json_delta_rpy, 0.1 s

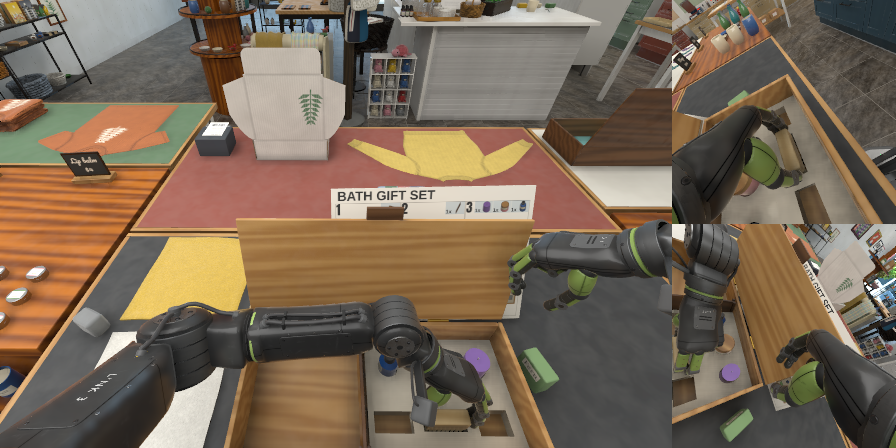R 381 -311 232, 1 1 -100, 71 70 1, 30, tips 15 24 124, 24 70 126, 6 69 125, -10 40 66, -21 39 59. L 261 -187 60, -23 1 -97, 0 100 1, 64, tips 15 -7 125, 23 -86 126, 6 -86 125, -10 -43 56, -22 -42 51. Base. Head 0 43. Camera 105 -3 640, 73 0 -68, 0 -100 0

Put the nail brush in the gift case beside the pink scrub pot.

{"left": {"position": {"x": -0.4, "y": 0.0, "z": -1.9}, "grip": 0.52}}
